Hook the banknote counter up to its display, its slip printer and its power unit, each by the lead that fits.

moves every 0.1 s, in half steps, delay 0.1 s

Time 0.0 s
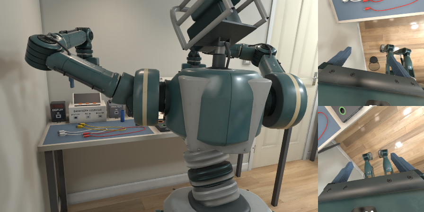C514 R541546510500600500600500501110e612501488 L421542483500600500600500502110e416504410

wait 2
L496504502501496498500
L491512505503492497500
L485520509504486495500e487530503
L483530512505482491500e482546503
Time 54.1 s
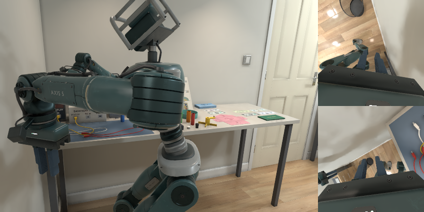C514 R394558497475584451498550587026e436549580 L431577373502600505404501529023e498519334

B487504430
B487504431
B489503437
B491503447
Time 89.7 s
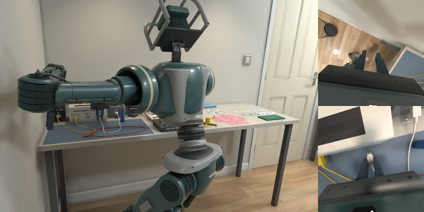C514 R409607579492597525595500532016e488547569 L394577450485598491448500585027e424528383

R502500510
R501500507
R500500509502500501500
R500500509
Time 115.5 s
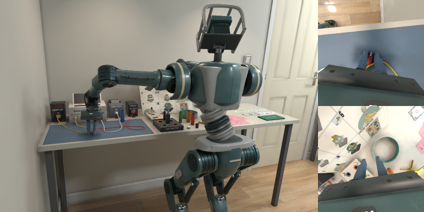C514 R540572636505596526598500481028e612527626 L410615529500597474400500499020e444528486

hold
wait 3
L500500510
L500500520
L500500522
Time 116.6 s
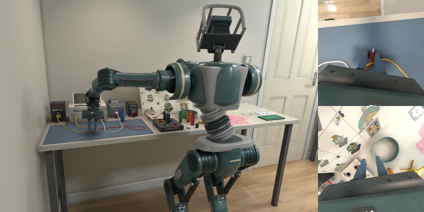C514 R540572636505596526598500481028e612527626 L410615533500597474400500499020e443532487

hold
hold
L500500500500502500480
hold
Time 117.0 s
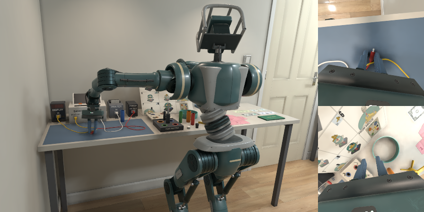C514 R540572636505596526598500481028e612527626 L410615534500597474400500499020e443532488

L500500500500500500500
hold
hold
hold
L502478500
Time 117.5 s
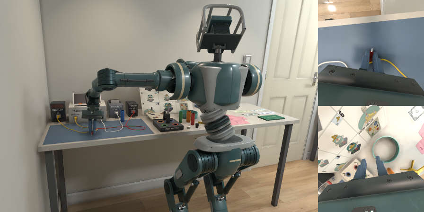C514 R540572636505596526598500481028e612527626 L410615534500597474400500500011e443532488

L500454500500502500500
L492438502496516502500
L486442504494534502500
L480454504490552504500
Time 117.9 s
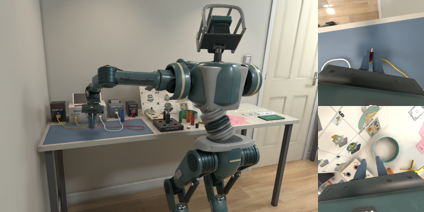C514 R540572636505596526598500481028e612527626 L409606534497596473400499508011e444529486

L476466506488564506500
L474474511488570506500
L474478511486570506500
L472480515486572508500
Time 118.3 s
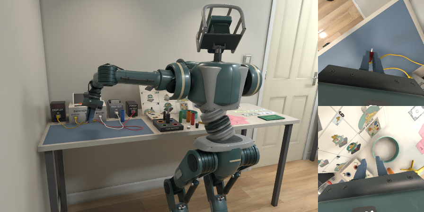C514 R540572636505596526598500481028e612527626 L404599535480593471415498552011e444527486

L472482519488572506500
L470486525494572504500
L469490529498574504500
L471492533500572504500
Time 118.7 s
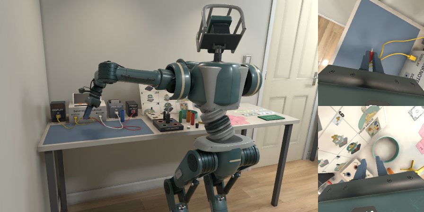C514 R540572636505596526598500481028e612527626 L397595540462591480453500588011e445524484

L471494537500572504500
L471498539498572504500
L473500539498574502500
L475502541498574498500
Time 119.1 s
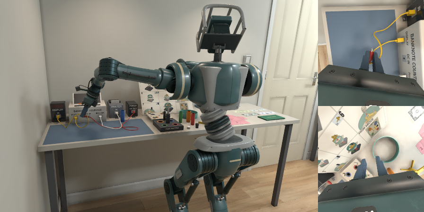C514 R540572636505596526598500481028e612527626 L391595548455589502505500600011e447520482

L479504542496572496500
L483508544494572494500
L485512544492572490500
L487514542490572490500
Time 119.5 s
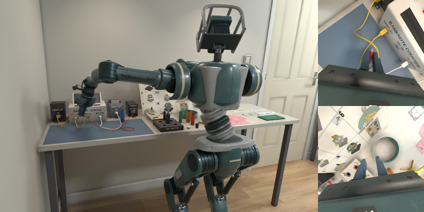C514 R540572636505596526598500481028e612527626 L387596557465591521555501584011e446524484

L489516542490572490500
L491518540490562492500
L491522538490552494500
L493526534490540496500
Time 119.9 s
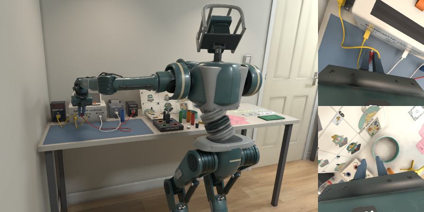C514 R540572636505596526598500481028e612527626 L384599566485595527587500548011e442538492

L493526528492528496500
L496516516494516498500
L498506506
L500500500500500502500
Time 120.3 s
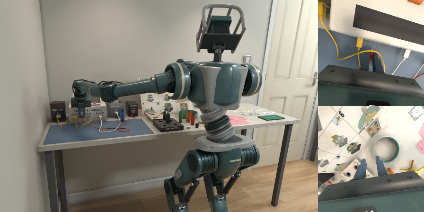C514 R540573636505596526598500481028e612527626 L383604571492597524595500532011e441549504

hold
hold
hold
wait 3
L508500490490500496500
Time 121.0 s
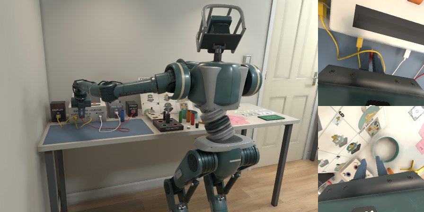C514 R540572636505596526598500481028e612527626 L383604571491596525595500532011e441549504

L516502476478500492500
L523506464466500489500
L529506455458500485500
L527504463464500487500
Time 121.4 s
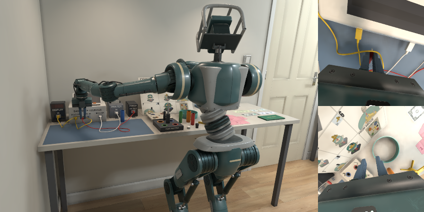C514 R540572636505596526598500481028e612527626 L387604565498600507595500532011e441549506

L519502474474500491500
L510500484486500496500
hold
hold
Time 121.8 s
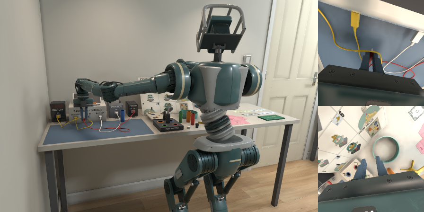C514 R540572636505596526598500481028e612527626 L390604560503599490595500532011e441550511

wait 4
L500508508508500502500
L500516516520500506500
L500524524534500511500
L503526532542500515500
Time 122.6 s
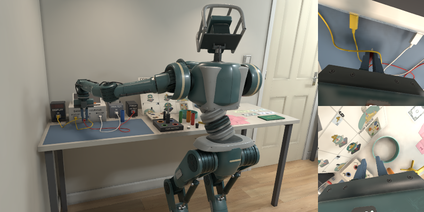C514 R540573636505596526598500481028e612527626 L390606562501600497595500532011e441550508

L505520538536500511500
L505510542528500507500
L503498544
L501488542506500502500
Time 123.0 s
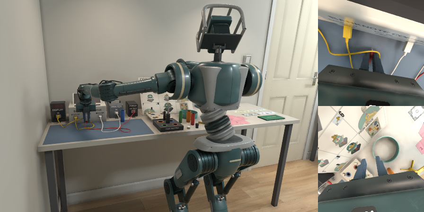C514 R540572636505596526598500481028e612527626 L391611569493597522595500532011e442547498

L499484534e497506528
L498484524e498502520
L498490510
hold
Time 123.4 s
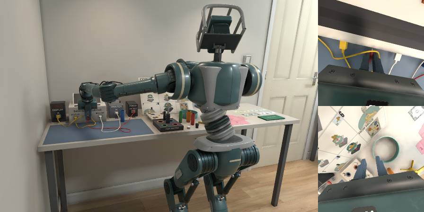C514 R540572636505596526598500481028e612527626 L391608576492597525595500532011e441549503

L500500500
hold
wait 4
L498500502
L496500504
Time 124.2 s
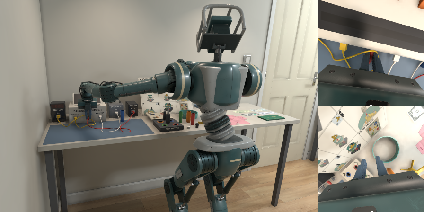C514 R540572636505596526598500481028e612527626 L391607577492597525595500532011e441550504

L496500506498498500500
L496500506
L498500508
L498500508
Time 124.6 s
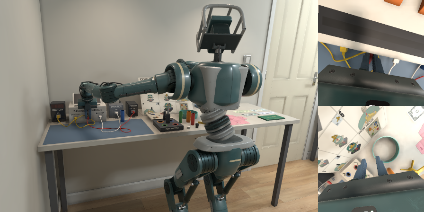C514 R540572636505596526598500481028e612527626 L390607578492597524594500533011e441551506

L500500500
hold
hold
hold
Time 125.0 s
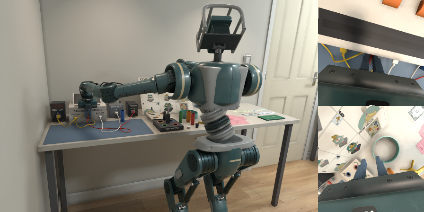C514 R540572636505596526598500481028e612527626 L390607578491597524594500533011e441551506

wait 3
L498502502
L498502504
L496502508
L496502510
L496502510
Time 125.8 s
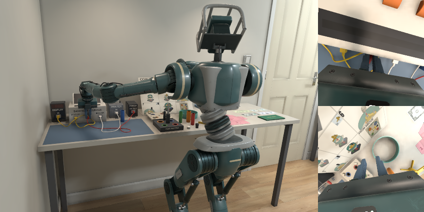C514 R540572635505596526598500481028e612527626 L390607579492597524595500533011e441551507

hold
L496502508
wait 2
L496502510
L496502512
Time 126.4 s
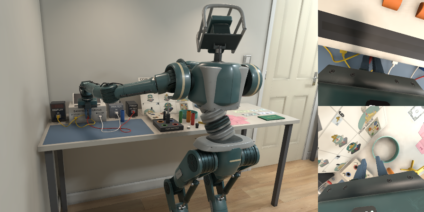C514 R540572635505596526598500481028e612528626 L390607579492597523595500533011e441551508

L494502516
L494502516504500502500
hold
hold
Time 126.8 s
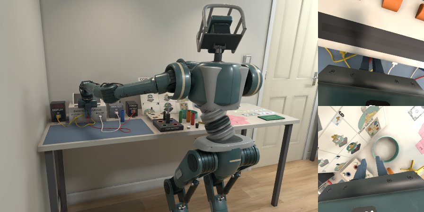C514 R540572635505596526598500481028e612527626 L390607579492597522595500532011e441552509

hold
L494500518
L494500520
hold
hold
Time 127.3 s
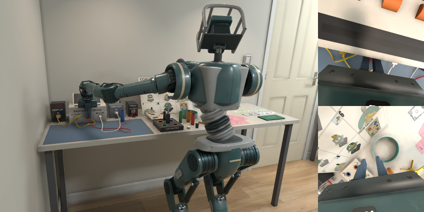C514 R540572635505596526598500481028e612528626 L390607579492597522595500532011e441552509

L496500514
L498502510
L500502504
L500502500
L502502500
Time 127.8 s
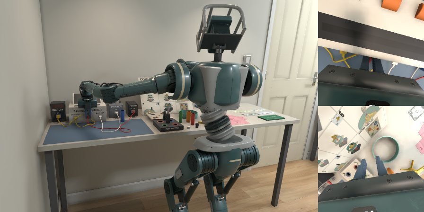C514 R540572636505596526598500481028e612527626 L390607579492597523595500532011e441551508

hold
hold
L502500500500500500510
L502500500500500500508
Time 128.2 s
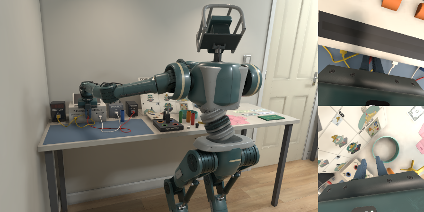C514 R540572636505596526598500481028e612527626 L390607579491597525595500533011e441551507

hold
L498500500500500498497
hold
L500506500500500500500
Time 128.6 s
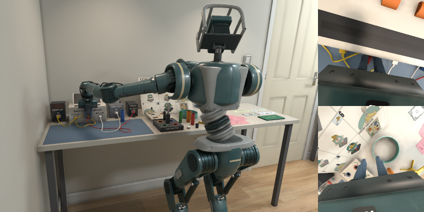C514 R540572636505596526598500481028e612527626 L390607579492597524594500533016e441551507

L500512500
L500512500
L498510502
L500506502500500500503
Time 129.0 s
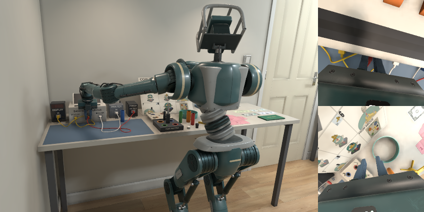C514 R540572636505596526598500481028e612527626 L390609579492597524594500533016e441552507

L500502502
L500494502
L500486500
L500478500500500500497
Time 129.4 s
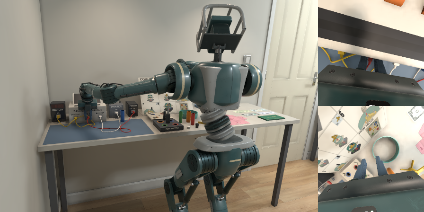C514 R540572636505596526598500481028e612528626 L390609579492597524594500533019e442552507

L502476498
L502482492
L502490490
L502496492
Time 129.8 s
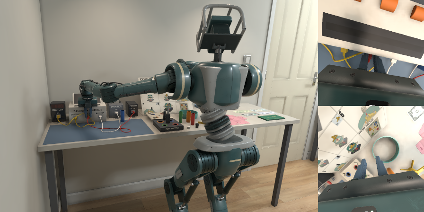C514 R540572636505596526598500481028e612527626 L390605579492597524594500533016e441550506

hold
L500500500500500500503
L500500500
hold
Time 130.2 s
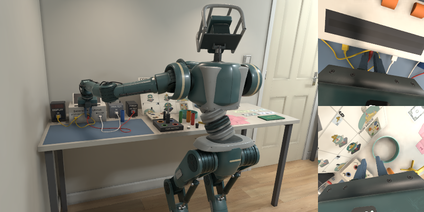C514 R540572636505596526598500481028e612527626 L391604578492597524594500533019e441550505

hold
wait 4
L502502494500500500497
L504502490
L502506492
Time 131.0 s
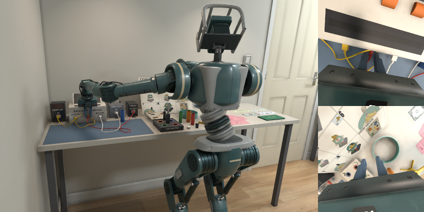C514 R540572636505596526598500481028e612527626 L391605577492597524594500533016e441549504

L500512498
L500514500
L500512500
hold
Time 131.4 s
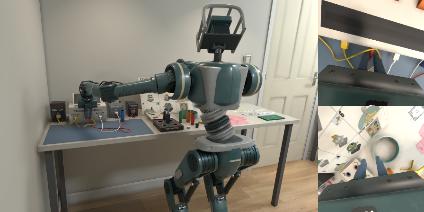C514 R540572636505596526598500481028e612527626 L391606576492597524594500533016e441549503

hold
hold
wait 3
L500500500500500500484
hold
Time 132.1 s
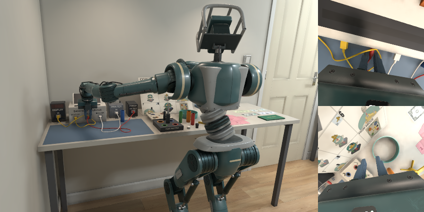C514 R540572636505596526598500481028e612527626 L391607576492597524594500533016e441549503

hold
hold
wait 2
L498500504
L498500508
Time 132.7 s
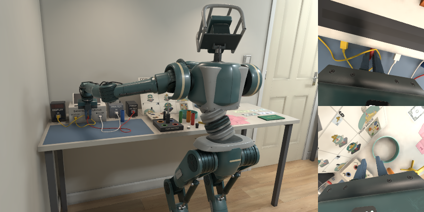C514 R540572636505596526598500481028e612527626 L391607576492597524594500533011e441549503

L496500512
L496500516
L494502518
L494502522
